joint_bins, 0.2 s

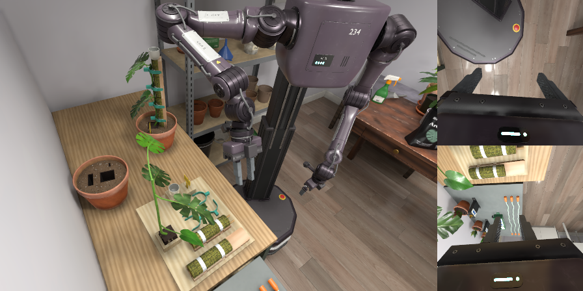R joints 48 91 -65 129 -48 -19 89, 429 -311 1117, 46 13 -88, -47 87 -12, 35. L joints -16 10 -29 61 -7 -57 64, 141 168 667, -27 9 -96, -44 88 20, 110. Torso joints 939. Base. Camera 870 -473 1665, -72 12 -68, 9 99 8

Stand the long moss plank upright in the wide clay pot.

88 100 156 120 158 98 122 82 128 128 128 129 128 128 128 255 128 128 128 128
